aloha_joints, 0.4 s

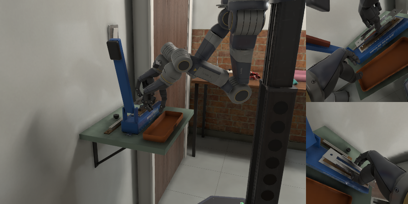R joints 3 35 -62 94 -5 -99 70, 465 7 117, 0 0 -100, 97 -25 0, 33, tips 15 23 124, 24 70 125, 6 70 125, -10 40 59, -21 40 54. L joints -87 22 105 122 4 -88 -43, 399 178 117, 0 0 -100, -94 34 0, 30, tips 15 -24 124, 24 -69 125, 6 -69 125, -10 -40 66, -22 -39 60. Torso joints 690. Base. Camera 275 1174 477, 13 -94 -31, -99 -13 -1
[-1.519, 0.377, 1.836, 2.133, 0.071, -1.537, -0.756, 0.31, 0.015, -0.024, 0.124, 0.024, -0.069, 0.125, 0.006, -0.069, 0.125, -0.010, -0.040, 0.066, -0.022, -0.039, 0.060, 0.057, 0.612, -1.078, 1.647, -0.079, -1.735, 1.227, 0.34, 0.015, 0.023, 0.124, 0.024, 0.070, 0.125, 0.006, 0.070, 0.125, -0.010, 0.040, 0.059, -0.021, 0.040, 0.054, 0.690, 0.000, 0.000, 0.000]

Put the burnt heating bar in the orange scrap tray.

[-1.519, 0.379, 1.830, 2.131, 0.066, -1.534, -0.752, 0.31, 0.015, -0.024, 0.124, 0.024, -0.069, 0.125, 0.006, -0.069, 0.125, -0.010, -0.040, 0.067, -0.021, -0.039, 0.060, 0.257, 0.523, -1.150, 1.808, -0.114, -1.750, 1.122, 0.19, 0.016, 0.046, 0.118, 0.023, 0.059, 0.122, 0.005, 0.058, 0.121, -0.010, 0.041, 0.057, -0.021, 0.041, 0.052, 0.690, 0.000, 0.000, 0.000]
